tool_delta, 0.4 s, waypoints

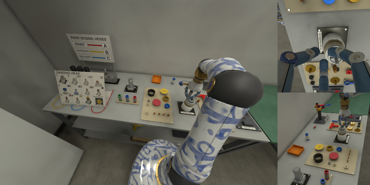R 364 515 434, 1 100 -2, 65 0 76, 19, tips 0 -17 147, 15 9 146, -15 9 146. Base. Head 9 47. Camera 1563, 0 73 68, 100 0 0

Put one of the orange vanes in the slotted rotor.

R550390603499501497500i500500500m500500500 E499499
